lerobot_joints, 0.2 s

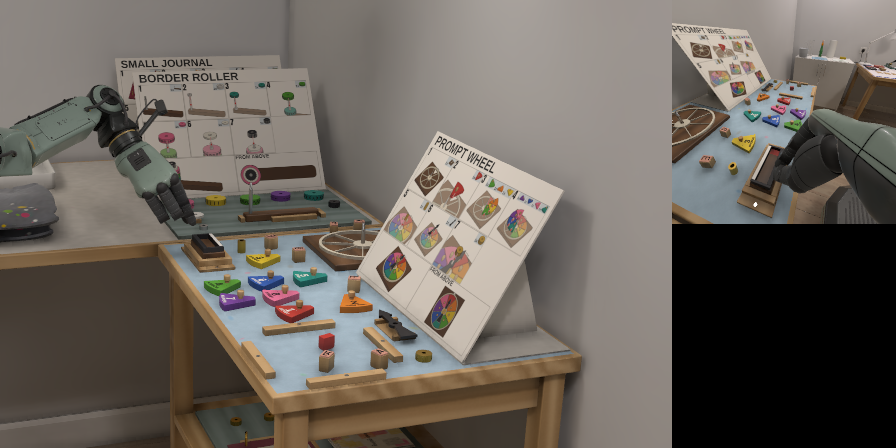R joints -47 6 94 -47 -101 132, 515 202 80, 51 7 -86, 11 -99 -1, 0, tips 20 46 149, 23 61 150, 8 52 87, -13 49 77. Torso joints 735. Base. Camera 226 -1812 690, 27 92 -29, 96 -27 4
{"j1.pos": -46.8, "j2.pos": 5.8, "j3.pos": 93.9, "j4.pos": -46.8, "j5.pos": -100.9, "j6.pos": 132.2, "grip.pos": 0, "thumb_x.pos": 19.6, "thumb_y.pos": 46.2, "thumb_z.pos": 148.6, "index_x.pos": 23.3, "index_y.pos": 61.5, "index_z.pos": 150.2, "middle_x.pos": 8.0, "middle_y.pos": 52.2, "middle_z.pos": 86.9, "ring_x.pos": -13.5, "ring_y.pos": 49.0, "ring_z.pos": 77.0, "t1.pos": 735.0, "forward.pos": 0.0, "left.pos": 0.0, "turn_left.pos": 0.0}

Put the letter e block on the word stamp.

{"j1.pos": -46.1, "j2.pos": 6.5, "j3.pos": 92.9, "j4.pos": -46.8, "j5.pos": -99.9, "j6.pos": 131.5, "grip.pos": 0, "thumb_x.pos": 19.6, "thumb_y.pos": 46.2, "thumb_z.pos": 147.6, "index_x.pos": 23.3, "index_y.pos": 64.5, "index_z.pos": 150.2, "middle_x.pos": 8.0, "middle_y.pos": 52.2, "middle_z.pos": 85.0, "ring_x.pos": -13.5, "ring_y.pos": 49.0, "ring_z.pos": 75.2, "t1.pos": 735.0, "forward.pos": -0.2, "left.pos": 0.0, "turn_left.pos": 0.0}
